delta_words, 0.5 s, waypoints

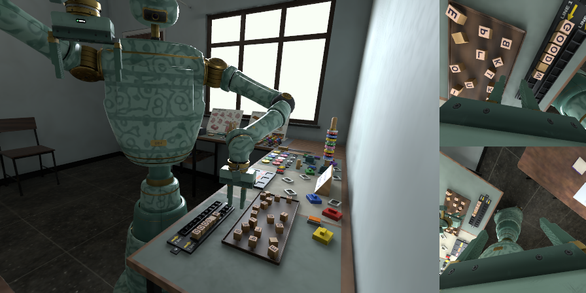R -305 -32 517, 0 100 0, -96 0 -27, 110. L 68 353 635, 0 100 1, -93 0 37, 31. Base. Camera 437, 1 24 97, 100 -4 0

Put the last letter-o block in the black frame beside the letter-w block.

R right 0 L right 143 down 8 near 33 ccw 19 B500500500
